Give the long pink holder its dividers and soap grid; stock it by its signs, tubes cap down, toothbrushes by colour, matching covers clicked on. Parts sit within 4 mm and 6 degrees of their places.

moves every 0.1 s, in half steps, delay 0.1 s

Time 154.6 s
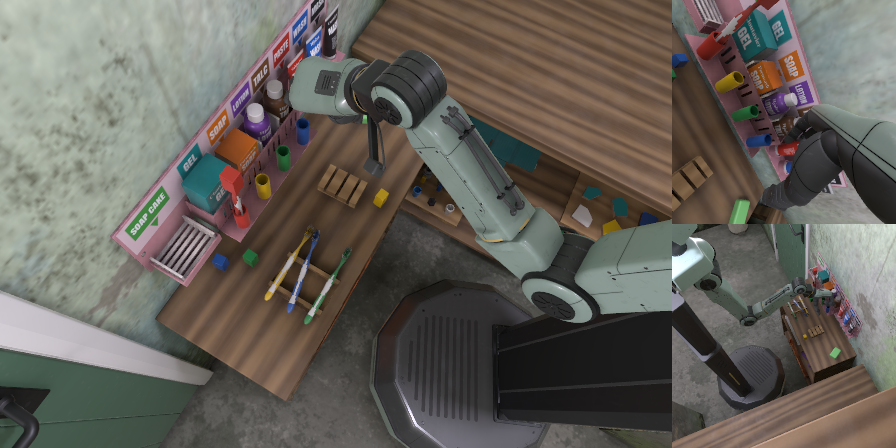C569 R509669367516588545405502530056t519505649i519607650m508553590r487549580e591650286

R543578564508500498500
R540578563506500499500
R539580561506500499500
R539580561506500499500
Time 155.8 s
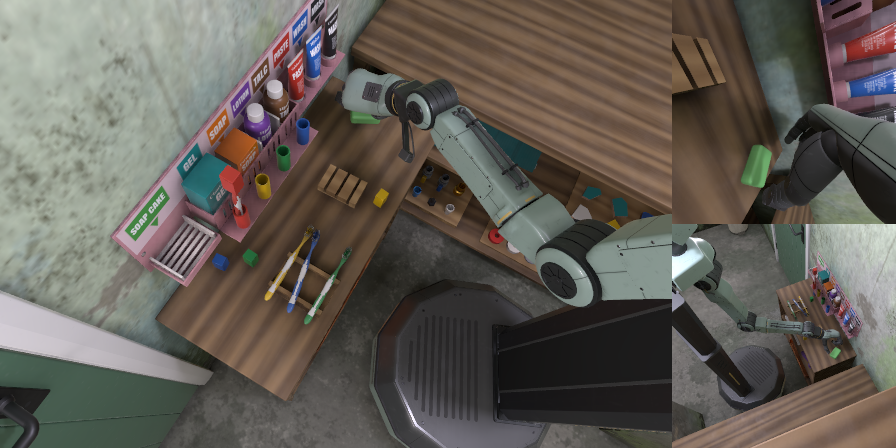C569 R531712400518582554405501530056t519505649i519607650m508553590r487549580e596650291

hold
R500500500
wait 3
R503522505
R505542511
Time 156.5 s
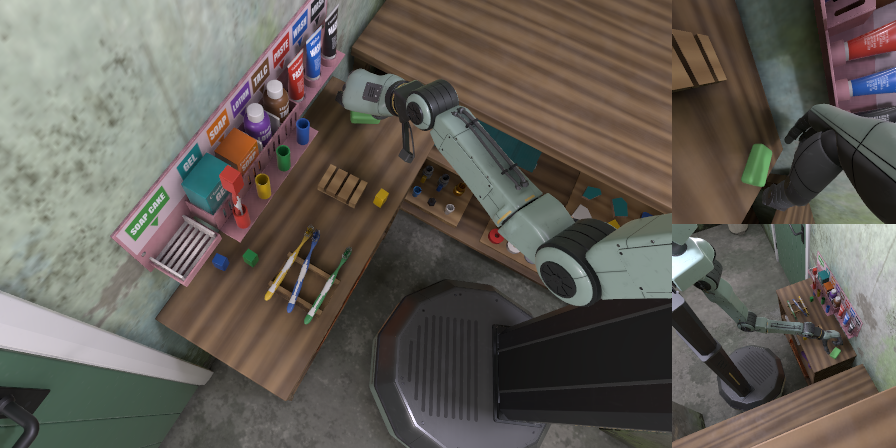C569 R531712401518582555405501530056t519505649i519607650m508553590r487549580e596650292

R504544514
R503536512t500501500i500499500
R503524505501500502500t500504500i500496500
R501510502
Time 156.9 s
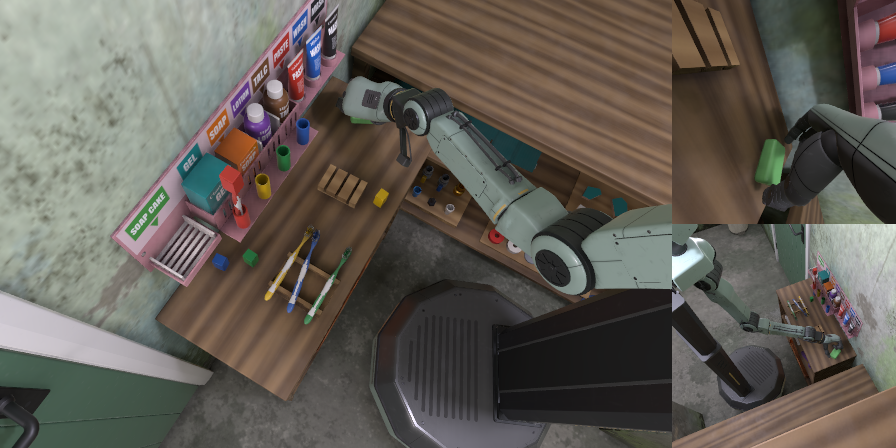C569 R532722404518582554405501531055t519506649i519606650m508553590r487549580e594649295

R500504500t500504500i500496500
R501502502t500503500i500496500
R501502502t500503500i500496500
Rt500503500i500501500
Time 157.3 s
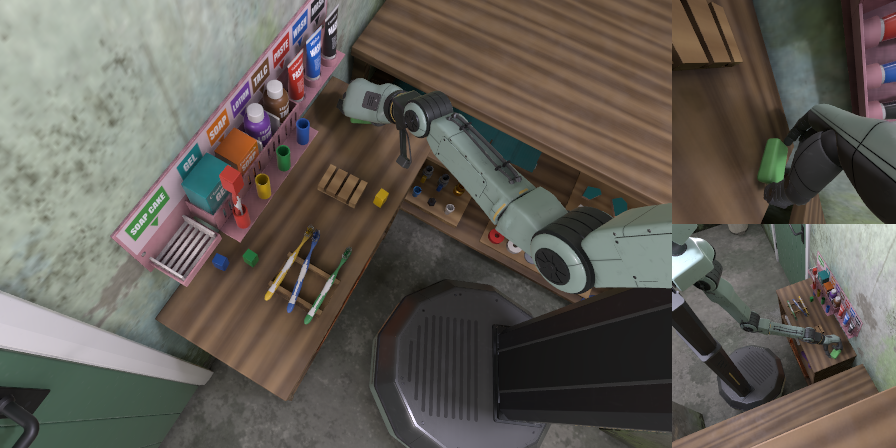C569 R532723404518582555405500531048t519510649i519601650m508553590r487549580e594649296

Rt501502500i501497500m500500499
Rt501507500i501491500m500500497r500500497
Rt501512499i502485499m500499496r500500496
Rt500513499m500500496
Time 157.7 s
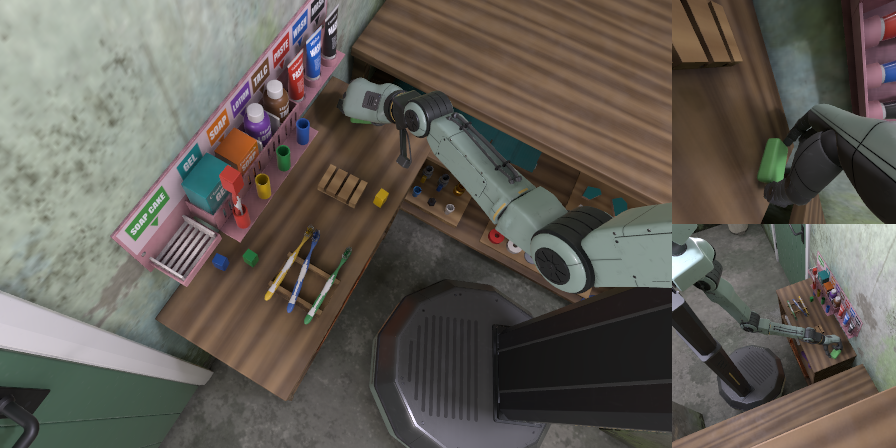C569 R532723404517582555405500531046t519511649i520600650m508553588r487549578e594649296

R499502498t500515499i501485499m500500496r500500497
Rt500516499m500500496r500500497
Rt501516499m500500496r500500497
Rm500500496r500501497
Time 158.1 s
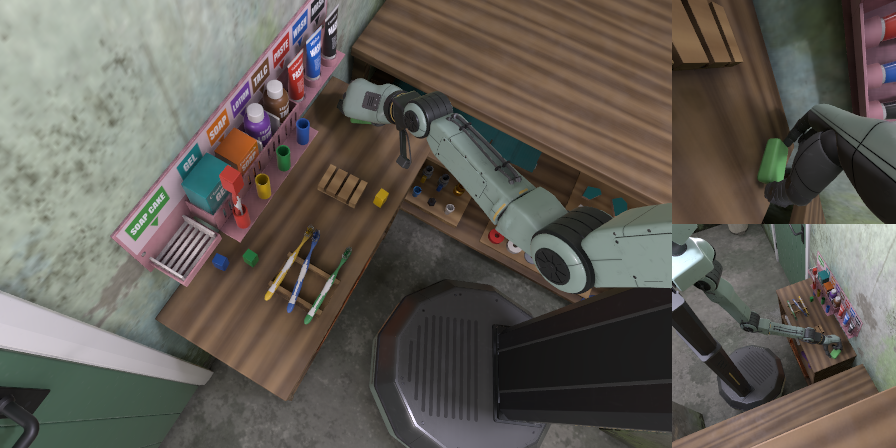C569 R532723404517582555405500531045t519512649i519599650m508553582r487549573e594649296

Rm500500496r500501497
hold
R500484500m500501497r500501497
R502454499
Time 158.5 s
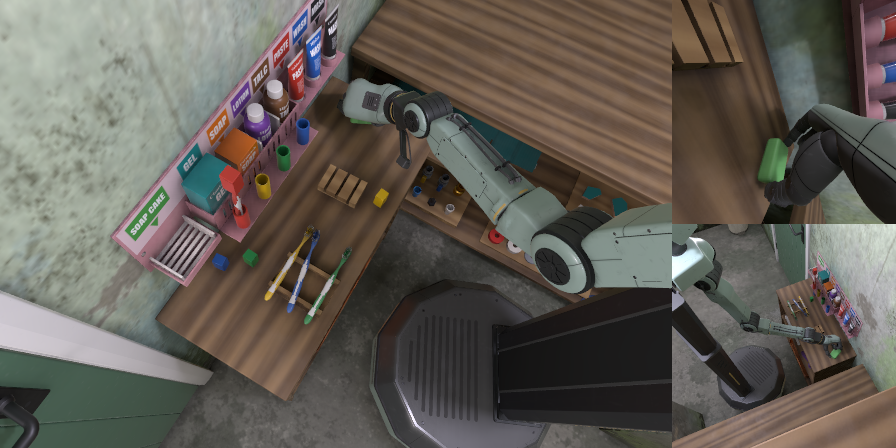C569 R532722404518582555405500531045t519512649i519599650m508553578r487550570e594649296

R504428489500498500500
R511418471499494503500r500501499
R517416455497492503500
R520416442495490504500
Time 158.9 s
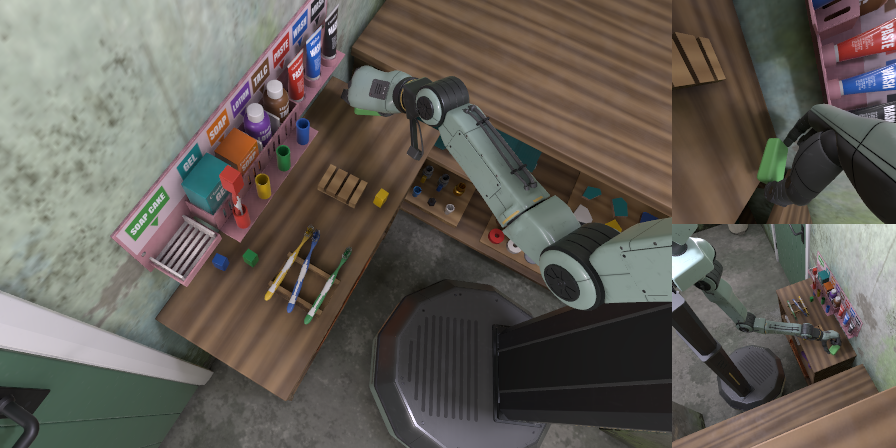C569 R534707399515582555404499528045t520512649i519599650m508554576r487551568e597651290

R518418434496488506500
R515420432498486505500
R506426427498484505500
R492432422496482506500
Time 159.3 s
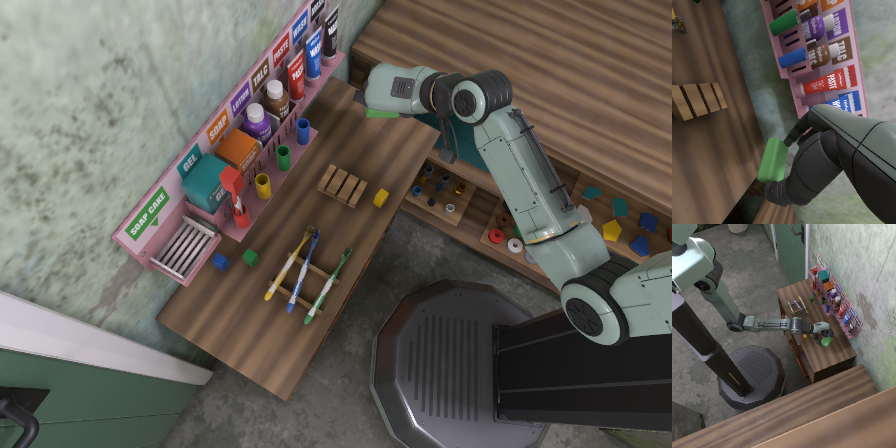C569 R537689385506584554402495518045t520512649i519599650m508554576r487551568e604652279

R477440418495480504500
R463450416497478503500
R452460416498476505500
R446470417498476505500
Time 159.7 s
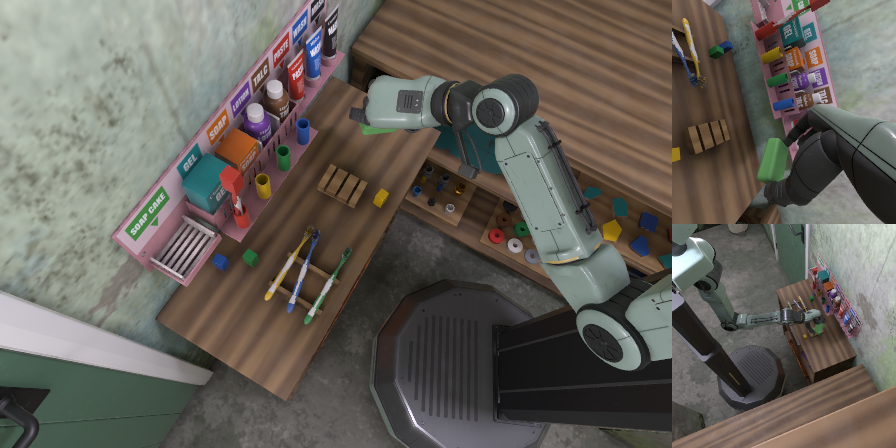C569 R529675364492585553400491500045t520512649i519599650m508554576r487551568e609653270

R440474418500476504500
R438476419500476504500
R436476419498476505500
R435476418498476505500
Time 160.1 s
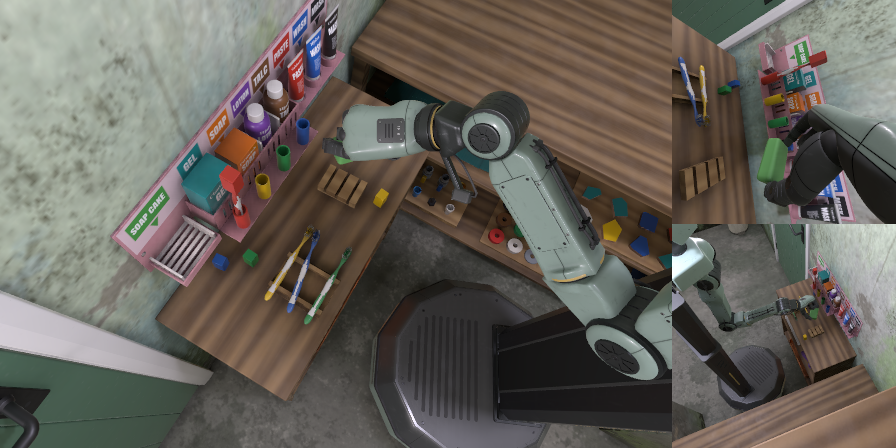C569 R517670348482584551402489485045t520512649i519599650m508554576r487551568e611653268

R435476418500476504500
R436476419500476504500
R436474419498476505500
R436474419498476505500t500515499i502485499
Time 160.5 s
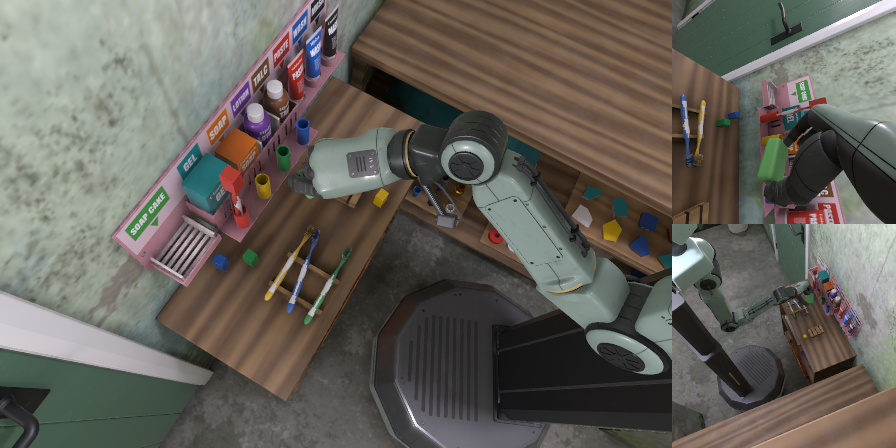C569 R501664328470583547407486466045t520512649i519599650m508554576r487551568e610653270

R434476418498476505500
R432478419498474505500
R429482423499474503500
R422488431503476501500
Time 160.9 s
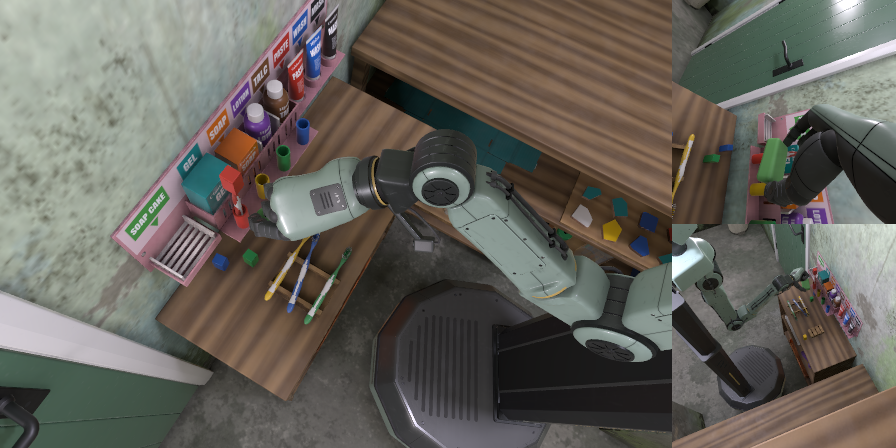C569 R488660312461583541414484452045t520512649i520599650m508554576r487551568e605653273

R412500444504478498500
R405514462506480495500
R399528483509484491500
R400540502512486488500
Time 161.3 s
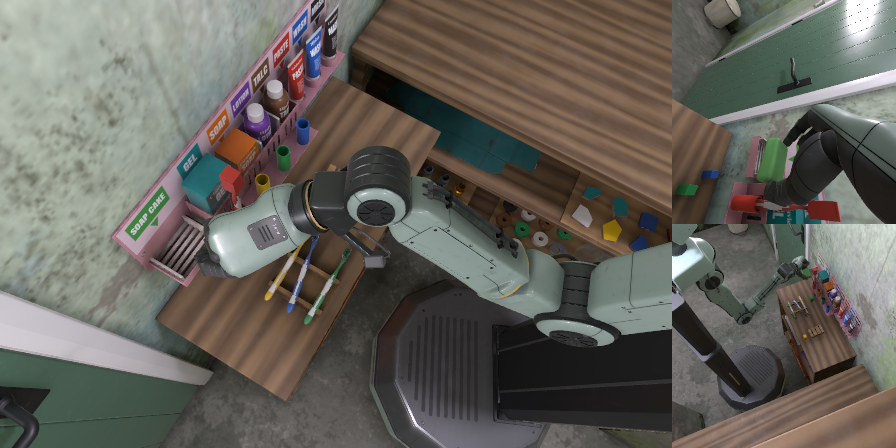C569 R469661301458582539422490439045t520512649i520599650m508554576r487551568e591651277

R413542512513490490500
R436534514508494494500
R459524512
R480512509
